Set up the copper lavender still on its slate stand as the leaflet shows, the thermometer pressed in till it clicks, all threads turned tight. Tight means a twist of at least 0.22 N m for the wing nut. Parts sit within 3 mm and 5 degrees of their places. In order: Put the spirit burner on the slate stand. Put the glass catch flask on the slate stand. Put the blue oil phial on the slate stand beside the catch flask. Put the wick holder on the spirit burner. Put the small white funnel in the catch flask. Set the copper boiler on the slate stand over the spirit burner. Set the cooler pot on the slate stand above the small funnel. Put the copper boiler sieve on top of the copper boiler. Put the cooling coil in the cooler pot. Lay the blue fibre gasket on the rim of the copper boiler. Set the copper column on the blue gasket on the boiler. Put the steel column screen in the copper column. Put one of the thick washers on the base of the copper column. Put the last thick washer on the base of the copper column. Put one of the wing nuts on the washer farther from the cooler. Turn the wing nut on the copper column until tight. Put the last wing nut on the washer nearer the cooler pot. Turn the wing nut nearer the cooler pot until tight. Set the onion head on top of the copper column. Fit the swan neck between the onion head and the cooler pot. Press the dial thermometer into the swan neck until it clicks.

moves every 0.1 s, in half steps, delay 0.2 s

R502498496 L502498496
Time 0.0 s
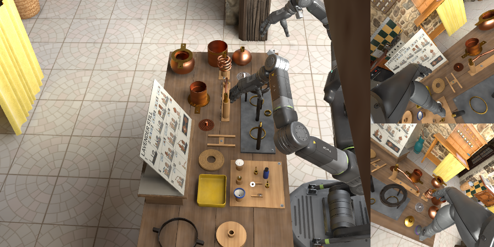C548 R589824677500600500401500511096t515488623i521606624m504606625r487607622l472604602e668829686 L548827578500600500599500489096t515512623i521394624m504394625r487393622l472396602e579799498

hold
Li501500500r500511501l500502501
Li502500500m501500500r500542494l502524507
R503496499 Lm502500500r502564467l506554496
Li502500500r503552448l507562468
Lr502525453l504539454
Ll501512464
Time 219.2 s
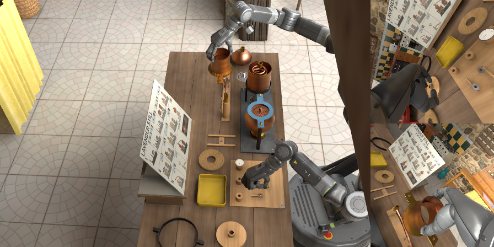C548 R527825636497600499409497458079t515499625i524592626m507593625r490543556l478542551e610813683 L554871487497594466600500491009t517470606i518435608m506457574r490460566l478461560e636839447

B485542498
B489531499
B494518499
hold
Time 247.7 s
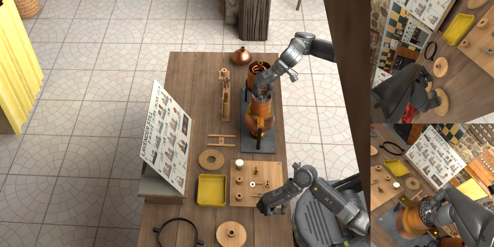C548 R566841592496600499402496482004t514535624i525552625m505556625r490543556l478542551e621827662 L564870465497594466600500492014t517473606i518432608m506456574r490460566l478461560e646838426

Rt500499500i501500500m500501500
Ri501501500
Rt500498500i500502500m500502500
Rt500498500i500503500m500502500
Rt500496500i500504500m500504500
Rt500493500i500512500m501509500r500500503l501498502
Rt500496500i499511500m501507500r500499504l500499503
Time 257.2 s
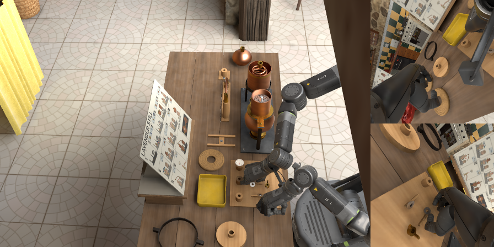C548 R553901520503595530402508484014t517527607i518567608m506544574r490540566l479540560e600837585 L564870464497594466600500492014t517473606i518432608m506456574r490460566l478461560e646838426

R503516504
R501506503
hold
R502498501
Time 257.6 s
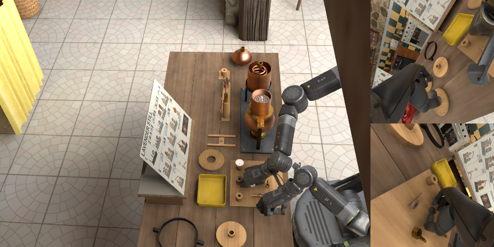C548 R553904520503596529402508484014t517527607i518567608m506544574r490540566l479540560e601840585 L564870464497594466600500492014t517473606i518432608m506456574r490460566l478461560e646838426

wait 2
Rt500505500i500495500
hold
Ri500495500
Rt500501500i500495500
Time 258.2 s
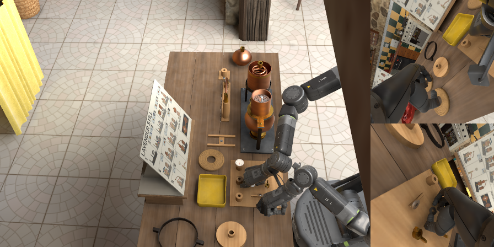C548 R553904520503596529402508483009t517530607i518564608m506544574r490540566l479540560e601840585 L564870464497594466600500492014t517473606i518432608m506456574r490460566l478461560e646838426

Rt500497500i500497500
Rt500499499i500498499m500500499r500500499l500500499
Rt500501499i500498499m500500497r500500497l500500498
Rl500500497
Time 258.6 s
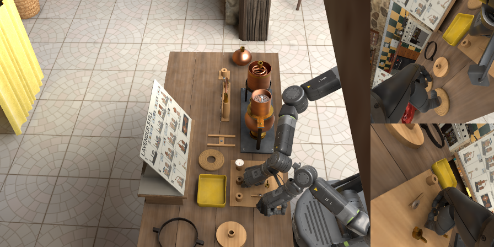C548 R553904520503596529402508483007t517530606i518561608m506544573r490540566l479540559e601840585 L564870464497594466600500492014t517473606i518432608m506456574r490460566l478461560e646838426

Rt500504500i500496500m500500501r500500501l500500501
Rt500501500i500499500
Rt500502499i500498499m499500500r500501500l501500500
Rt500503499i500498499m500500497r500500497l501500497
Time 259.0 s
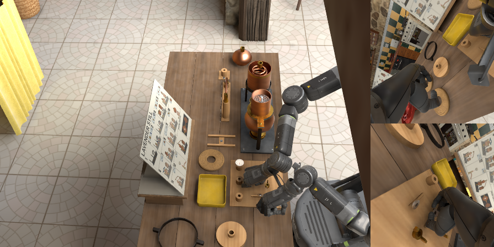C548 R553904520503596529402508483003t517533606i518558607m506543573r490540565l478539559e601840585 L564870464497594466600500492014t517473606i518432608m506456574r490460566l478461560e646838426

Rt500504501i500496501m500500501r500500501l501500500
Rt500504501r500500502
Rt500503501i500496501
Rt500503500i501496500
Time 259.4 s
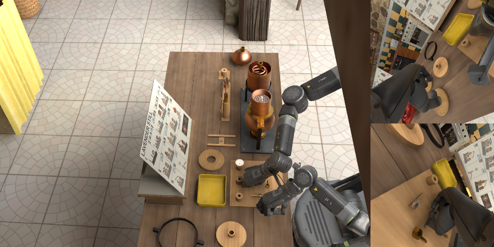C548 R553904520503596529402508483000t517536606i519555608m506543573r490540565l479539559e601840585 L564870464497594466600500492014t517473606i518432608m506456574r490460566l478461560e646838426

hold
Rt500504500
Rt500504500
Rt500504500
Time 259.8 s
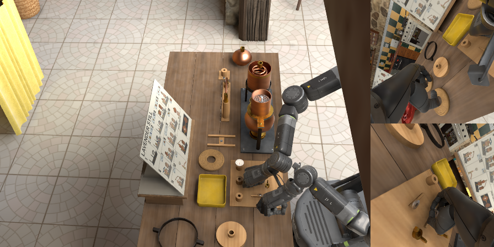C548 R553904520503596529402508483000t517539607i520552608m506543574r490540566l479539559e601840585 L564870464497594466600500492014t517473606i518432608m506456574r490460566l478461560e646838426

Rt500501498i500497498r500500499
Rt500501498i500496498m500500497r500500497l500500498
hold
Rt501502499
Rt501499500i500502499
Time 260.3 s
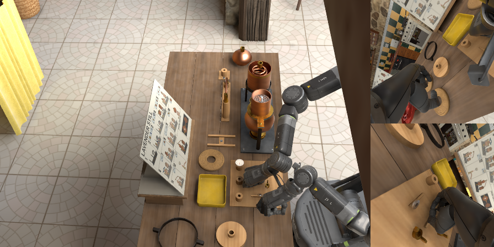C548 R553904520503596529402508483000t517540606i519551608m506543572r490540564l479540558e601840585 L564870464497594466600500492014t517473606i518432608m506456574r490460566l478461560e646838426

R501496503t500492501i499511500m500500502r500500502l500500501
Rt500488501i498516500l500500502
Rt499488500m500500502
Rt500493500m500500502r500500501
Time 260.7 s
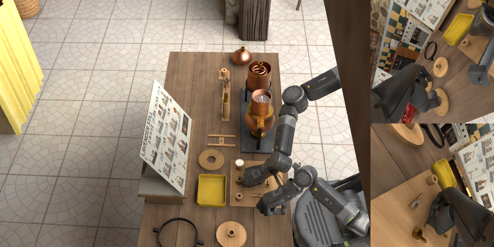C548 R553904520502596529402508483003t517533607i518560608m506543573r490540565l479539558e601840585 L564870464497594466600500492014t517473606i518432608m506456574r490460566l478461560e646838426

hold
Rt500499500
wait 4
R502490501
R504480502
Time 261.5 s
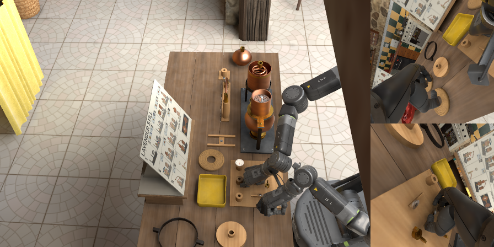C548 R553904520503596529402508483014t517526607i517567608m506543575r490540566l479539559e601839585 L564870464497594466600500492014t517473606i518432608m506456574r490460566l478461560e646838426

R502468501
R501462503
R502466501
R502478501
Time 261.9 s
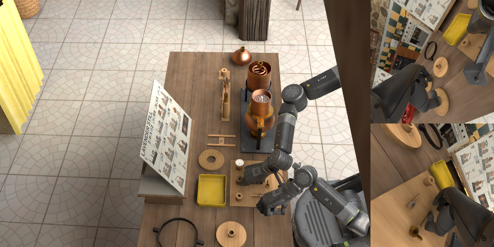C548 R553899520502596529402507484014t517526607i517567608m506543575r490540566l479539559e600837586 L564870464497594466600500492014t517473606i518432608m506456574r490460566l478461560e646838426

R502488501
hold
hold
hold
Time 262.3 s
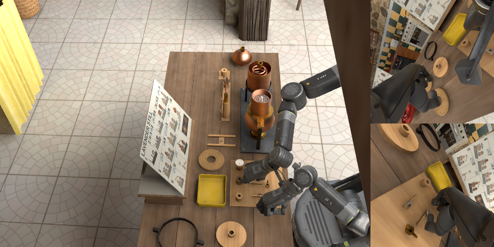C548 R553896520503596529402508484014t517526607i517567608m506543575r490540566l479539559e599836586 L564870464497594466600500492014t517473606i518432608m506456574r490460566l478461560e646838426

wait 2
Re510526498
Re522548498
Re528556494
Re528550490
R503498504e530550486
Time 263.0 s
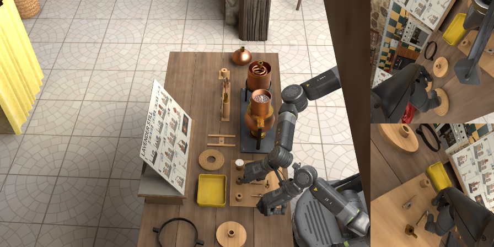C548 R553896520503596529402508483014t517526607i517567608m506543575r490540566l479539559e603844586 L564870464497594466600500492014t517473606i518432608m506456574r490460566l478461560e646838426

Re533546484
Re533540481
hold
hold
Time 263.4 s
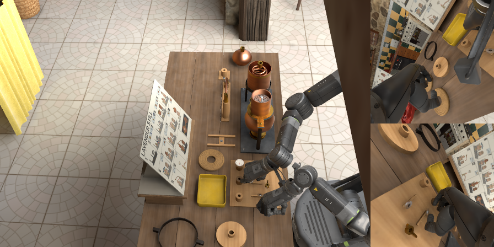C548 R553896520503596529402508483014t517526607i517567608m506543575r490540566l479539559e609853583 L564870464497594466600500492014t517473606i518432608m506456574r490460566l478461560e646838426

hold
hold
R500496504496492500500
R500496509491484500500e488498536
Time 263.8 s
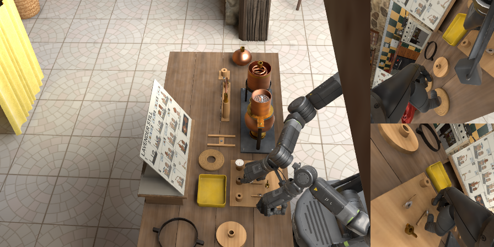C548 R553896520503596529402508483014t517526607i517567608m506543575r490540566l479539559e610854582 L564870464497594466600500492014t517473606i518432608m506456574r490460566l478461560e646838426

R498496512486472501500e478490563
R498496512482464500500e482492574
R500498513480462499500e492502571
R500498513482464500500
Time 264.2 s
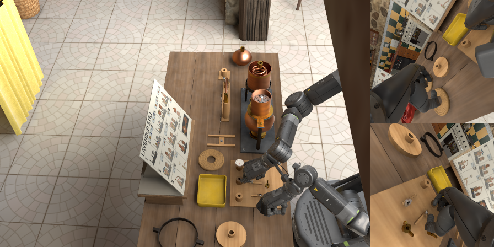C548 R553896522498598521406505465014t517526607i517567608m506543575r490540566l479539559e607853594 L564870465497594466600500492014t517473606i518432608m506456574r490460566l478461560e646838426

R501496512484472501500
R500496509489482499500
R499498506496492500500
hold
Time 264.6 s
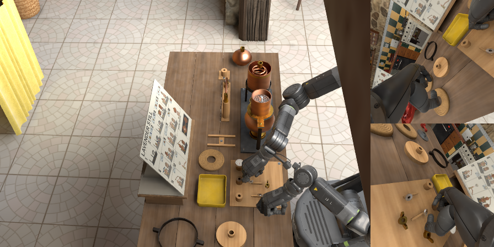C548 R552896523495599509416501446014t517526607i517567608m506543575r490540566l479539559e607855604 L564870465497594466600500492014t517473606i518432608m506456574r490460566l478461560e646838426

hold
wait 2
R502508501
R504520502
R504530500497500501500
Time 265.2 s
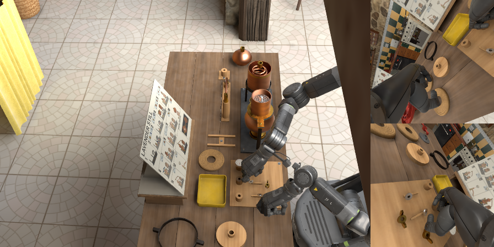C548 R552896523495599509416501446014t517526607i517567608m506543575r490540566l479539559e607855605 L564870464497594466600500492014t517473606i518432608m506456574r490460566l478461560e646838426

R503534499
R502530501
R502516501
R502506501
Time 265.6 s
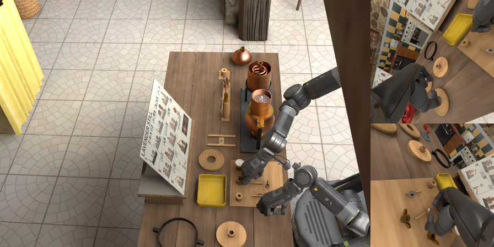C548 R552903523495599508416500446014t517526607i517567608m506543575r490540566l479539559e609858604 L564870464497594466600500492014t517473606i518432608m506456574r490460566l478461560e646838426

hold
hold
hold
Rt501505500i501495500
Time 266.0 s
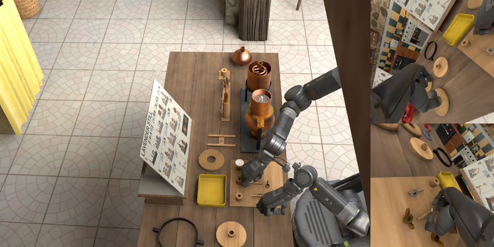C548 R552904523494599508416500446014t517526607i517567608m506543575r490540566l479539559e610858604 L564870464497594466600500492014t517473606i518432608m506456574r490460566l478461560e646838426

hold
Ri500495500
Rt500498500i500495500
R502498501i500495500
Rt500500499i500498499
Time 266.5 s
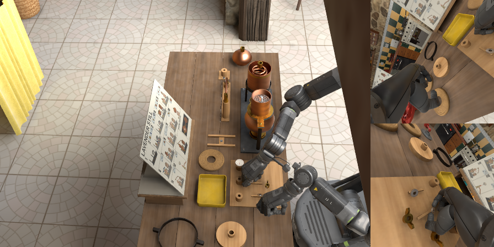C548 R552904523494599508416500446009t517529607i518562608m506543575r490540566l479539559e610858604 L564870465497594466600500492014t517473606i518432608m506456574r490460566l478461560e646838426

Rt500504498i500497498m500500497r500500498l500500499
Rr500500497l500500497
Rm500500497
Rt501502500i500499500m500500497r500500497
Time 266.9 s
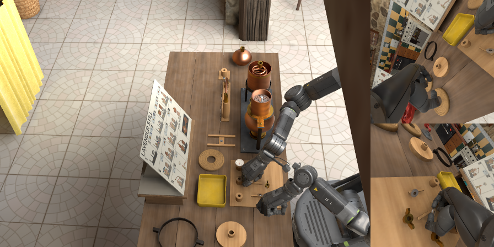C548 R552904523494599508416500446006t517530606i518558607m506543572r490540564l479540558e610858604 L564870464497594466600500492014t517473606i518432608m506456574r490460566l478461560e646838426

Rt501502500i500499500m500500497r500501498l500501498
Rt501502499
Rt501502499i500499500m500500498r500501498
Rl501500499
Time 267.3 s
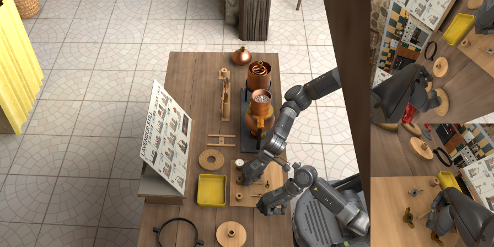C548 R552904523494599508416500446004t517532606i519557607m507543569r490541561l478540555e610858604 L564870465497594466600500492014t517473606i518432608m506456574r490460566l478461560e646838426

Rt501500500i500502500m500501500r499500500l501500500
R500496500t501497500i499507501m500500502r500499503l500500502
Rt501494501i499510501m500501504r500498504l500500503
Ri499509501
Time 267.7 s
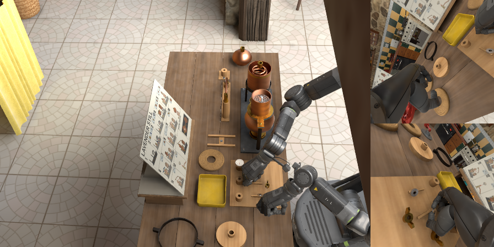C548 R552904523494599508416500446005t517531607i518559607m507544569r490541561l479540555e610858604 L564870464497594466600500492014t517473606i518432608m506456574r490460566l478461560e646838426

Rt500496501i499505500m500500504r500500502l500500502
Rt500499499r500500502
hold
Rr500501501l500499501
R501496503l501499501
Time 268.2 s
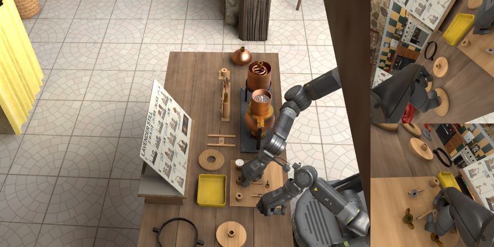C548 R552904523494599508416500446015t518526606i517568608m507544574r490539565l478540558e609858604 L564870464497594466600500492014t517473606i518432608m506456574r490460566l478461560e646838426

R501492503
R502486501
R502480501
R502474501
R503472504
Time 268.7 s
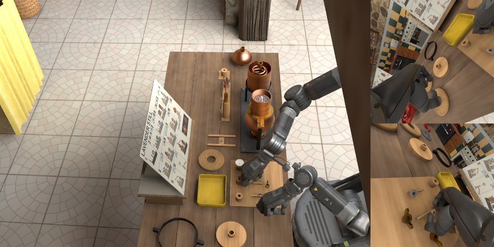C548 R552903523494599508416500446015t518526606i517568608m507544574r490540566l479539559e609857604 L564870464497594466600500492014t517473606i518432608m506456574r490460566l478461560e646838426

R501476503
R501482503
R502488501
R502492501
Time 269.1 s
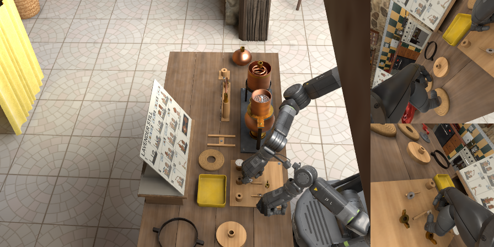C548 R552898523494599508416500446015t518526606i517568608m507544574r490540566l479539559e608856605 L564870464497594466600500492014t517473606i518432608m506456574r490460566l478461560e646838426

hold
hold
hold
R507494504501506498500t499494500i499506500
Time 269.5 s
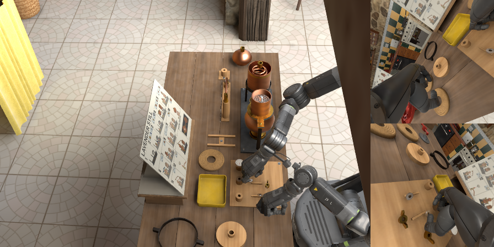C548 R552897523494599508416500446015t518526606i517568608m507544574r490540566l479539559e608856605 L564870464497594466600500492014t517473606i518432608m506456574r490460566l478461560e646838426

R511492506500510496500t498491501i499511500
R511490506498514495500t497486509i498516509
R510492507497518492500t498485515i498517517
R510492507497520492500t499485516i499510515
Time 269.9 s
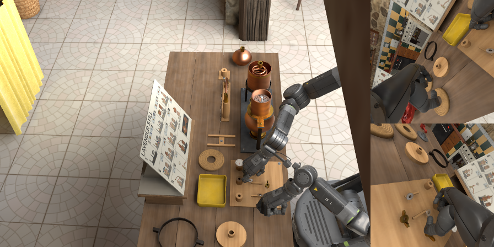C548 R554896524498600508412502453032t515515612i515582613m507544574r490540566l479539559e608856604 L564870464497594466600500492014t517473606i518432608m506456574r490460566l478461560e646838426

R508492506499520493500t502491509e497496492
R509492505499520493500t501496504i501502502
R509492505499518493500t501499501
R509494505497518492500t499499500
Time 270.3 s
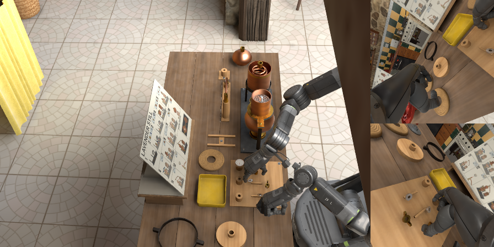C548 R556895525504600507407506464048t516503624i515589625m507544574r490540566l479539559e608856602 L564870464497594466600500492014t517473606i518432608m506456574r490460566l478461560e646838426

R508494506497518492500
R510496507499520493500
R510494507499520493500
R510494507497518492500
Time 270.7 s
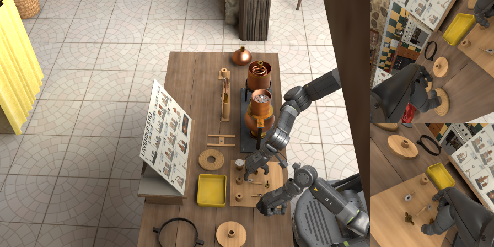C548 R558894526511599504403512479050t515502624i515592625m507544574r490540566l479539559e608857601 L564870464497594466600500492014t517473606i518432608m506456574r490460566l478461560e646838426

R511494508497518492500
R514496507499514493500
R512496507500508496500
R509496505
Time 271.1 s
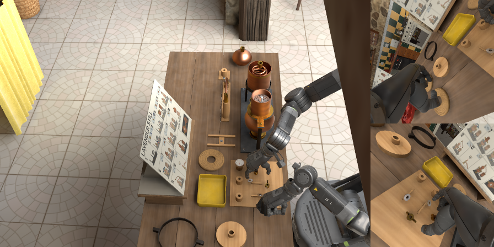C548 R560893527517599502402517489050t515502624i515592625m507544574r490540566l479539559e609857599 L564870464497594466600500492014t517473606i518432608m506456574r490460566l478461560e646838426

hold
R503498504
hold
hold
hold
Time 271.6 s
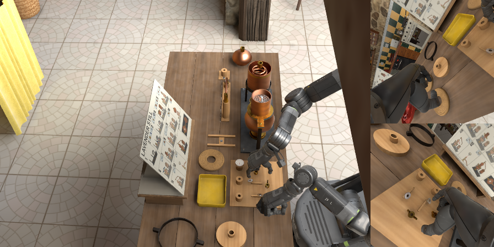C548 R561893527517598502402517491050t515502624i515592625m507544574r490540566l479539559e609858600 L564870464497594466600500492014t517473606i518432608m506456574r490460566l478461560e646838426

R504506502
R505512503
R505518503
R504516502
R504512502
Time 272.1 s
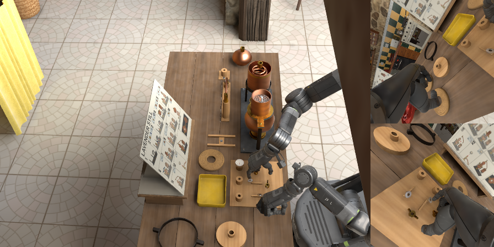C548 R561895527517598502402518491050t515502624i515592625m507544574r490540566l479539559e610859600 L564870464497594466600500492014t517473606i518432608m506456574r490460566l478461560e646838426

R504506502
R501502503
hold
hold
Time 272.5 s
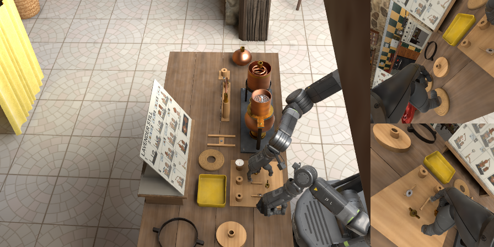C548 R562898527517598502402517491050t515502624i515592625m507544574r490540566l479539559e611860600 L564870464497594466600500492014t517473606i518432608m506456574r490460566l478461560e646838426

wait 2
R502498501
R502500501
hold
R504502502
R504504502
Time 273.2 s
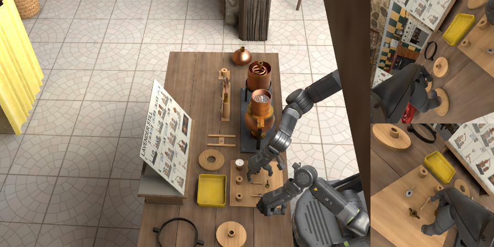C548 R561898527517598502402517491050t515502624i515592625m507544574r490540566l479539559e611860600 L564870464497594466600500492014t517473606i518432608m506456574r490460566l478461560e646838426

R503506504
R504506505i500499500
R505506507
R505506507
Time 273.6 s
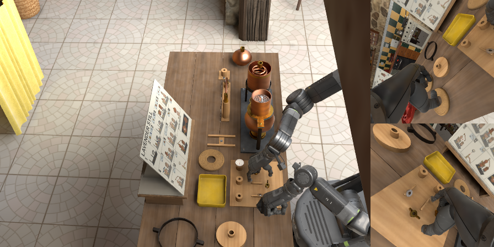C548 R562898527516599501402516490051t515502624i515592625m507544574r490540566l479539559e611860600 L564870464497594466600500492014t517473606i518432608m506456574r490460566l478461560e646838426

R506504510
R507504513
R508504515
R510504516
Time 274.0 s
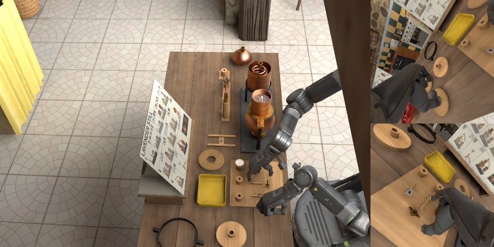C548 R562898528516599501402516490051t515502624i515593625m507544574r490540566l479539559e611861601 L564870464498594466600500492014t517473606i518432608m506456574r490460566l478461560e646838426

R509502518i499497500
R506500514
R505500512
R505500507
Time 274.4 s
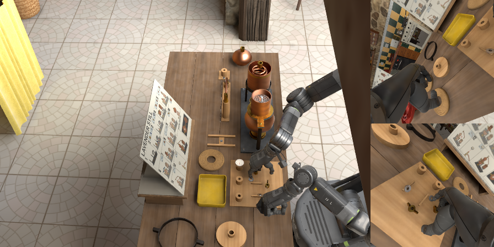C548 R563899531517599501402517490050t515502624i515591625m507544574r490540566l479539559e612861604 L564870464497594466600500492014t517473606i518432608m506456574r490460566l478461560e646838426

Ri500500501
R503500504
hold
hold
